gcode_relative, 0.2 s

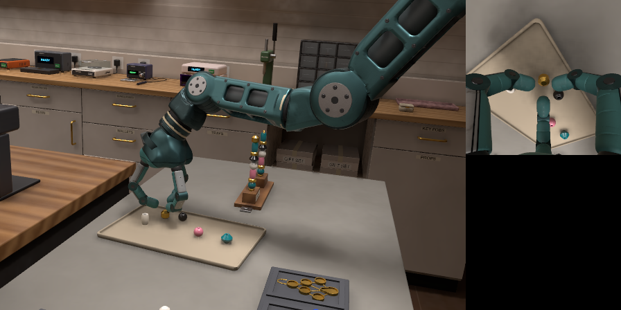R 556 -197 906, -1 0 -100, -99 -17 0, 25, tips 0 -21 137, 18 11 137, -18 10 136. Camera 377 664 1265, 6 -96 -27, -99 -8 6

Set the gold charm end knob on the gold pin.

G91 G1 X0.0 Y0.0 Z-13.1 A0.0 B0.0 C0.0 S25.2
